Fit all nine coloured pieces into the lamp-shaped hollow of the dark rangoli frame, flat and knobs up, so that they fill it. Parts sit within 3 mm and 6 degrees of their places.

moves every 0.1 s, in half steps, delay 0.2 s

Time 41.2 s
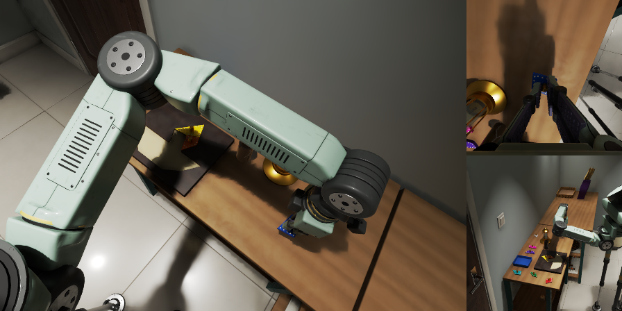C562 R548631277500600500458500409010e469573322

R409500560500538500500
R396500568500542500500
R392500570500544503500
R393500573500544503500
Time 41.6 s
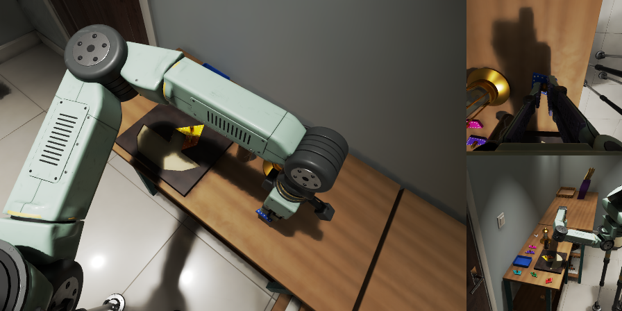C562 R533631286501600500440500420010e453575328

R395502570500544503500
R394502572500544503500
R395500570500544503500e377510473
R395500570500544503500e381506463
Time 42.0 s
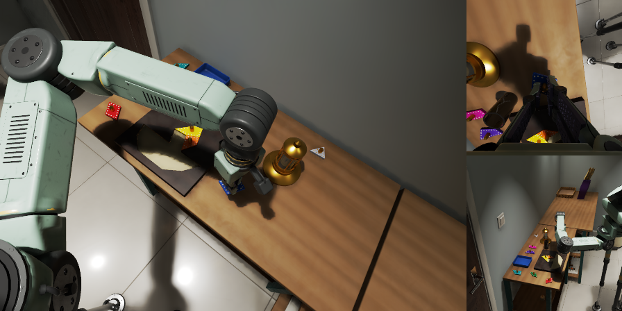C562 R510631302501600500418501443010e425582330

R392498570502544501500e380498451
R393500573500544500500e389504445
R395500570499544502500e401492439
R395500570500544503500e414492438
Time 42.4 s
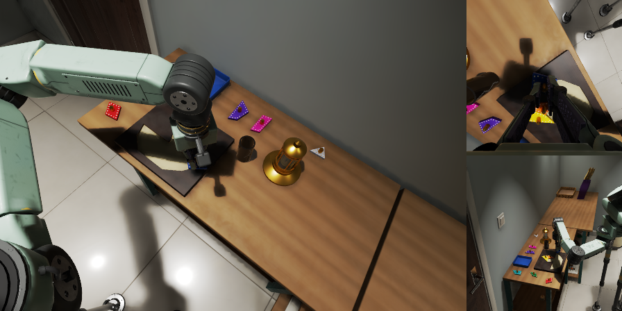C562 R488631317501600500404501473010e398585322

R400500566502540501500e429504444
R409502560502538501500e444492447
R436510545502528501500e464490461
R456520530502518501500
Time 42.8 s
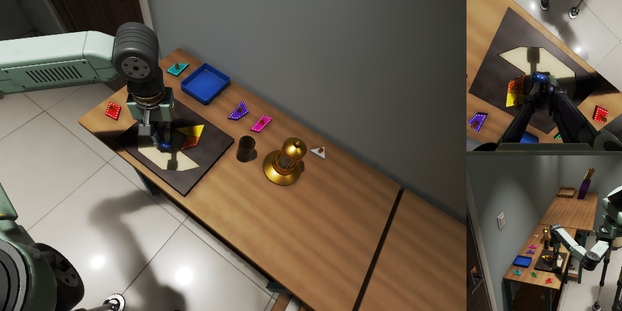C562 R465631332501600500400501505010e379585309

R475526517502510501500
R494524505
R500514500
R500504500500500500500
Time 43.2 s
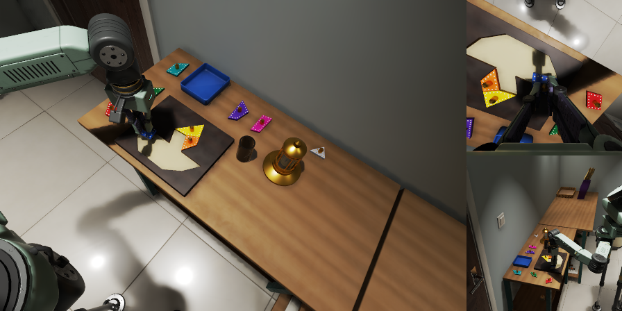C562 R455635339500600500402500520010e372586303

R500500500
hold
hold
R501502498
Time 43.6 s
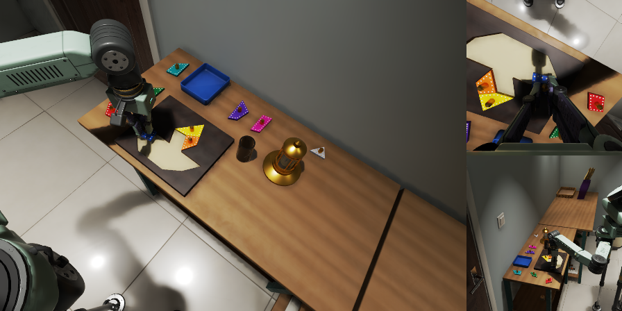C562 R455637339500600500402500520010e372587303

R501506498500498500500
R501508498
R500510500
R498510503
R495508506
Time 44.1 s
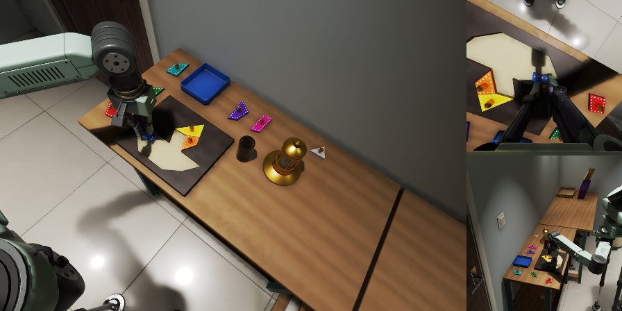C562 R455638339500600500402500519010e372587304

R496506505
R499504502
hold
hold
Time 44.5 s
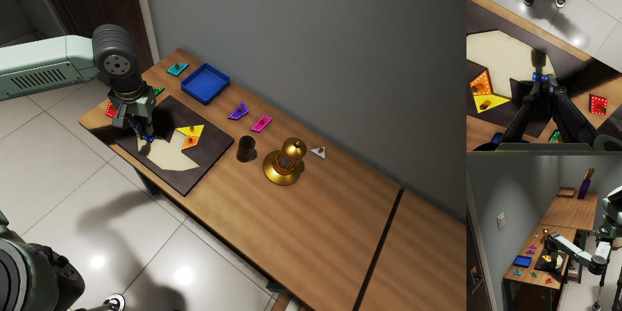C562 R454640340500600500402500519010e372588304

R500500500500500500513
hold
hold
hold
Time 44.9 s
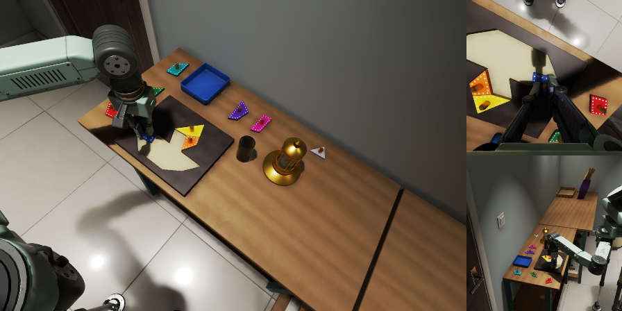C562 R454640340500600500402500519014e372588304

hold
hold
R500494500
R500482500
R500466503500500500507
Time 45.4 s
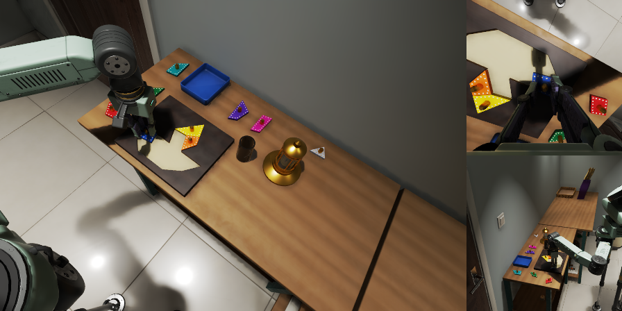C562 R454640340500600500402500519024e372588304

R499452509500498500500
R498452523500492500510
R494470545500482500500
R493490571500474500500
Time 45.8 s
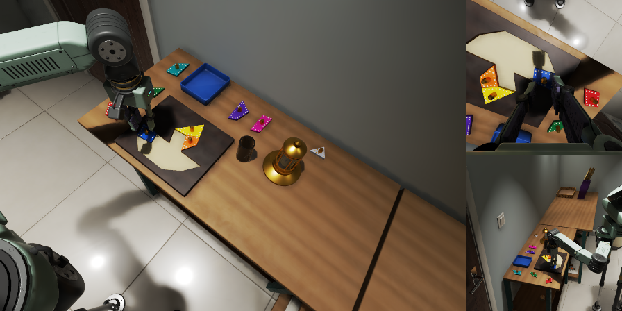C562 R454632341500600500402500518032e373585303

R491498595500466500500
R488500609500460500500
R487500614502456501500
R486502611502458501500
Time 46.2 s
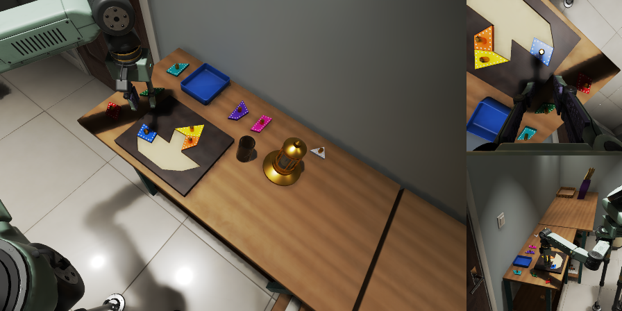C562 R453629358500600499400500497034e378582307

R490502596502464501500
R492500576503472500500
R495500551504482501500
R497500528503490500500
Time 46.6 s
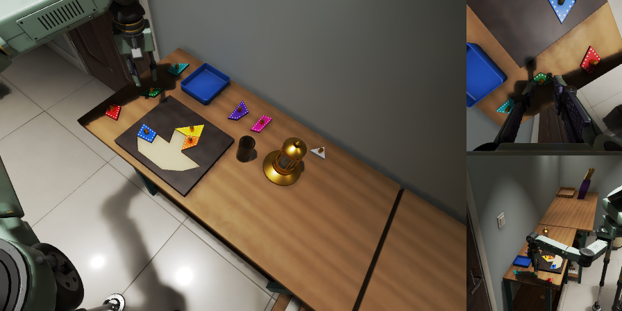C562 R450629380500600498405500468034e388582315

R499500512502494501500
R500500503502498501500
R500500500
hold
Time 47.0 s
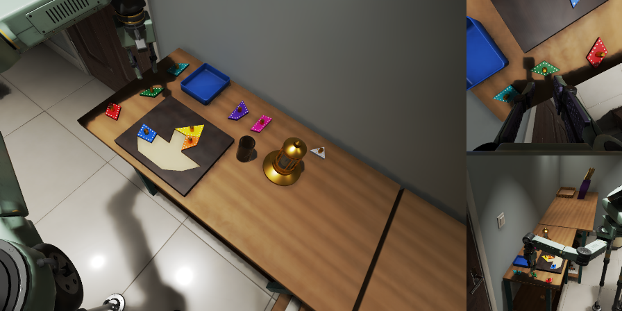C562 R450629385500600499408500461034e392582318

R501506496
R505516489
R507528483
R507538480
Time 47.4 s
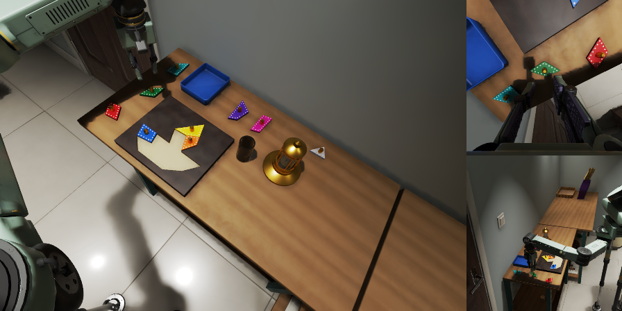C562 R450630385500600500408500462034e391582318

R505544484
R503544490
R502538494500500500488
R501524498
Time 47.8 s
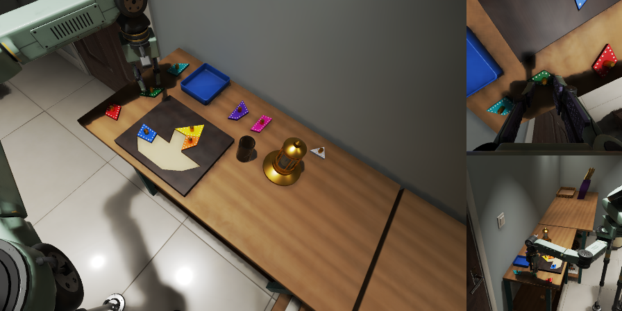C562 R451638381500600500408500461034e389585317

R500512500
hold
hold
R500500500498500499485
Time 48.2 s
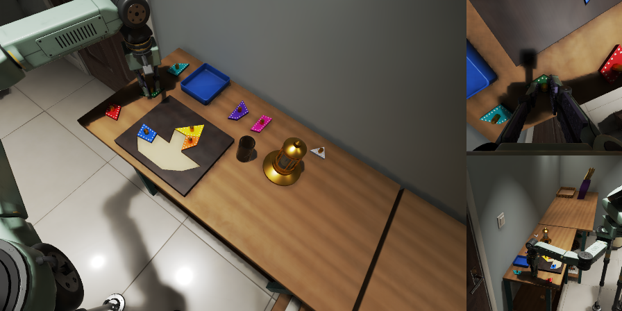C562 R451643381500600500408500462022e388588317

hold
R500500500500500500500
hold
hold
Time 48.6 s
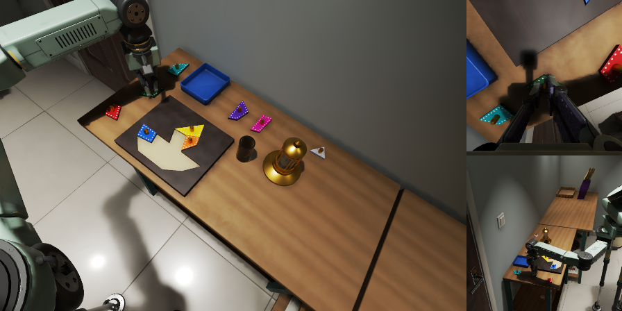C562 R451643381500600500408500461011e388588317

hold
R500498500
R500490500
R500478500
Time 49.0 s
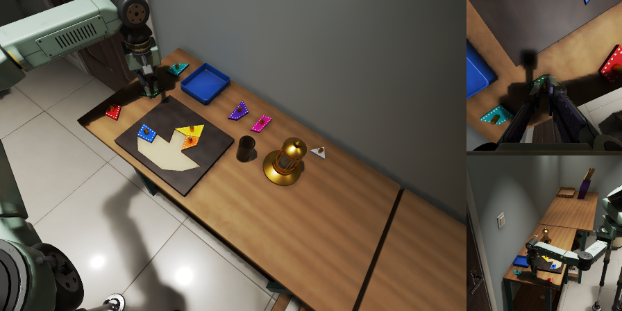C562 R451643381500600500408500462010e388588317

R500464500
R502454501
R502456501
R501468498
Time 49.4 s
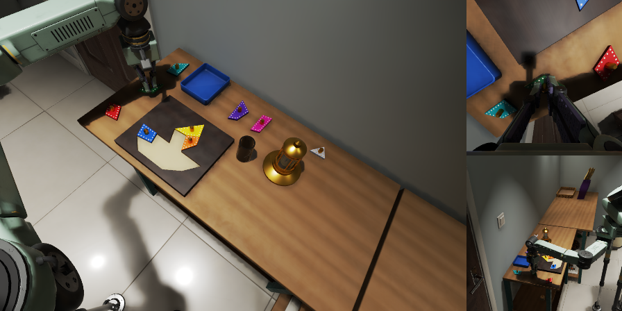C562 R451637381500600500408500461010e388586317

R500482500
hold
hold
hold
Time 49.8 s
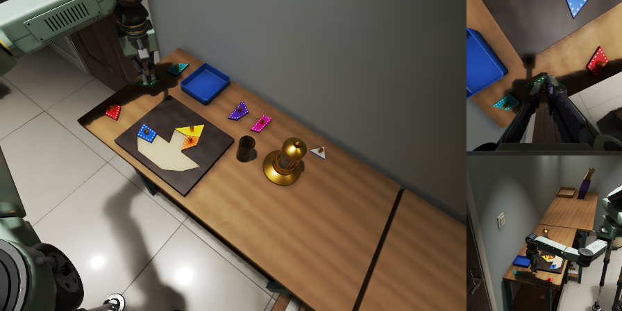C562 R451631381500600500408500461010e389582316

R501494491500492500500
R501488481500482500500
R501490464500466500500
R503496448500452500500
R505500432500436500500
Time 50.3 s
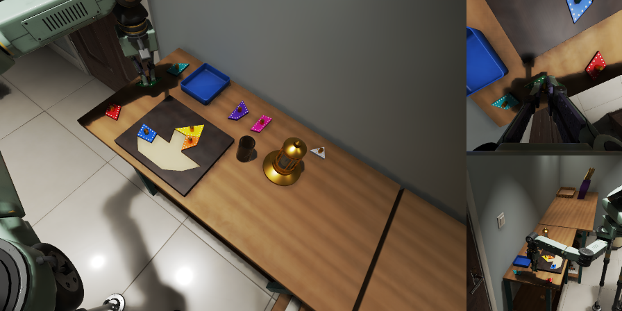C562 R452630379500600500410500456010e388581316

R505498425498428499500
R504498419498422499500
R505500417498422499500
R505500417498422499500
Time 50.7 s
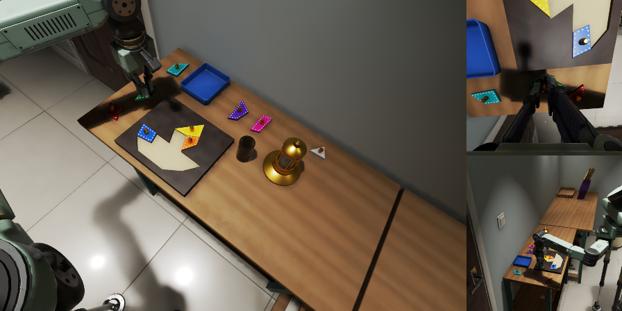C562 R452630365500600501438500422010e382578310

R506500420498422499500
R505500422498424499500e478490472
R506500420498424499500e477498474
R504502429498432499500e484488474
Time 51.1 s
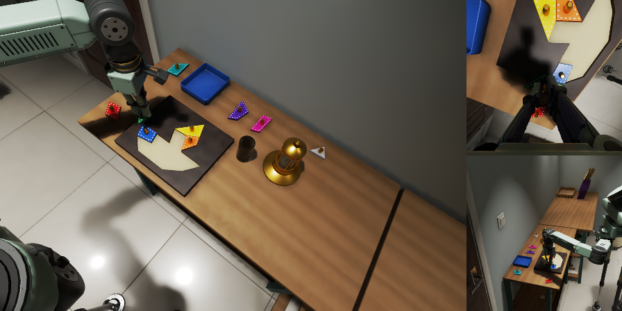C562 R453630348500600501491501400010e376572301

R505506439497440500500e486498482
R503518455497456500500e487524498
R502532474498474499500e490528503
R501534488498488499500e493520503
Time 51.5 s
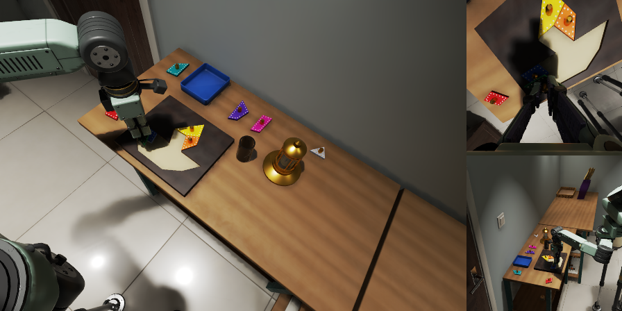C562 R454630332500600501541501409010e372570296

R501524496500496500500
R501514498
hold
hold
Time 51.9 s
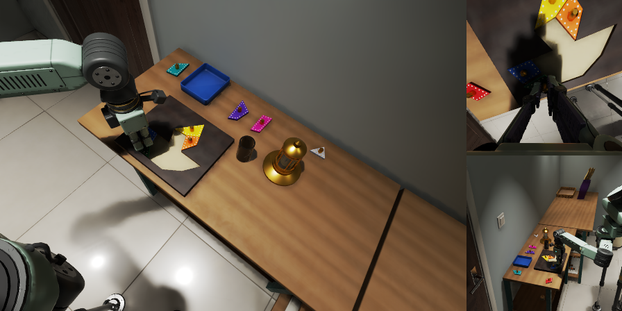C562 R455637329500600500552500415010e370575297

hold
R499500502
R500504503500498500500
R500506503
R500510503
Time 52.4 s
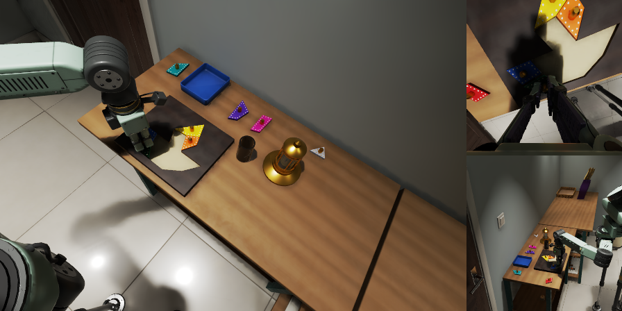C562 R455637329500600500552500415010e370575297

R497510500
R494508501
R493506503
R497504500
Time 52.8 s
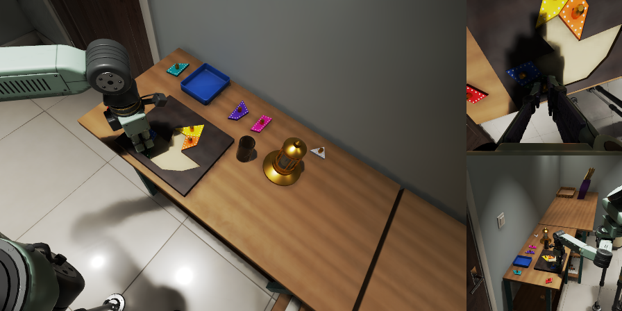C562 R454639329500600500553500415010e370576297

R498502499
hold
hold
R500502500500500500513
hold
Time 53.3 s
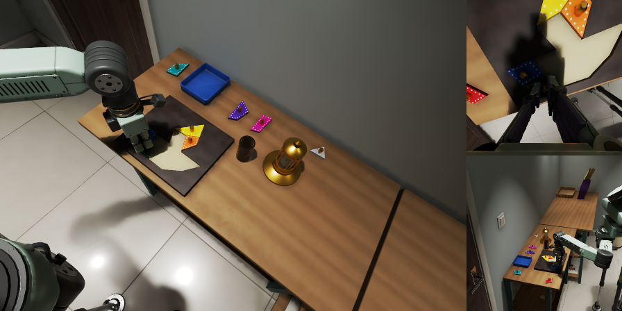C562 R454640329500600500553500415010e369576296

R500500500
hold
hold
hold
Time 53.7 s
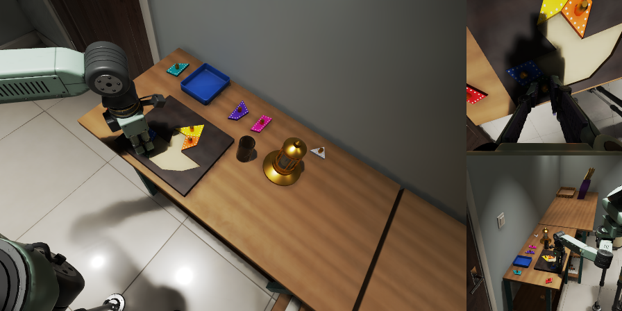C562 R454640329500600500553500415024e369577296

R500492500
R500480500
R496466502500500500507
R493452507500504500500
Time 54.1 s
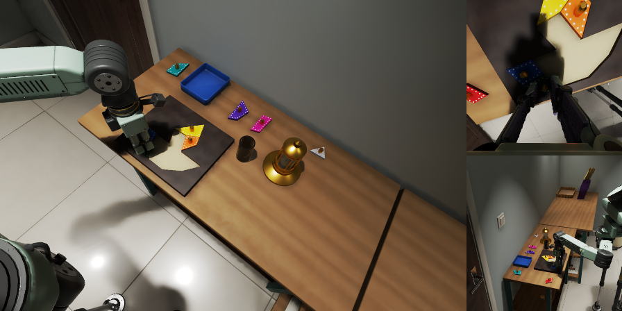C562 R454639329500600500553500415023e369576296

R483452517500510500511
R467472533499518502500
R446490550499530502500
R429498567500540500500
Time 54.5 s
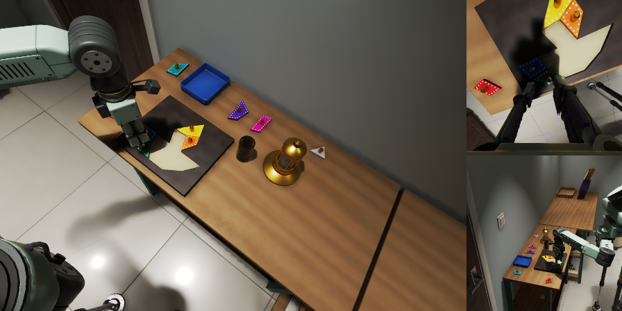C562 R451630332500600500548500412035e369573294

R421500576500546500500
R417502581500548500500
R421502576502544501500
R428502566502538501500
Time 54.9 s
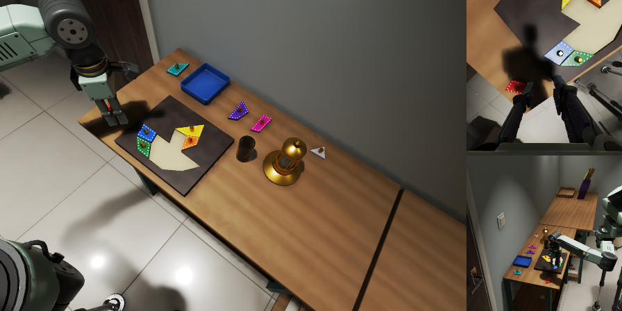C562 R436629346500600500520499402034e365579292

R448500549502530501500
R465500534502520501500
R482500519502512501500
hold
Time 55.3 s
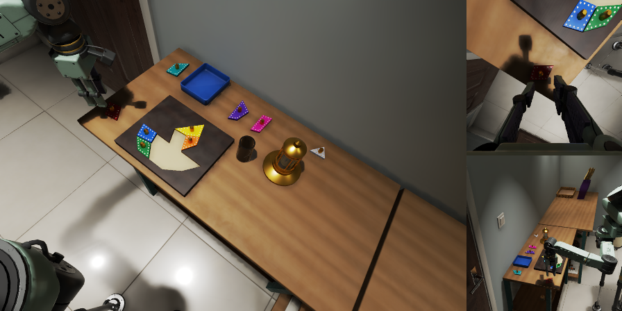C562 R422629359501600500494500400034e364584292

hold
hold
R510510500
R517522500
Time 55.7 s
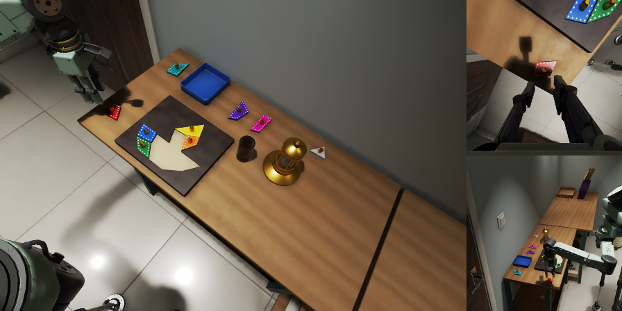C562 R421629361501600500491500400034e364584292

R523536499
R521544498
R516544499
R507540500500498500488
